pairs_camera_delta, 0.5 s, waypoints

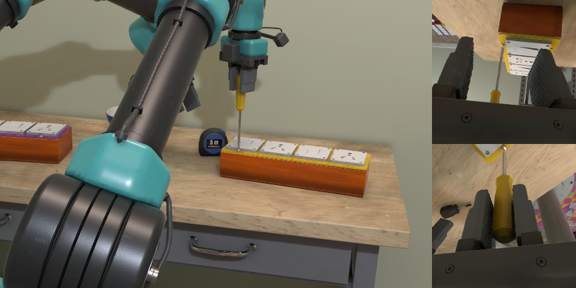R 57 -127 1346, -3 95 31, 68 25 -69, 20. L -73 -86 1428, 40 91 -3, 53 -21 83, 57. Camera 506, 3 -95 -31

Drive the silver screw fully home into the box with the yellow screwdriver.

R: position x=+0 y=+3 z=+0 rotation rx=+0.7 ry=-20.1 rz=-6.5 grip=-20
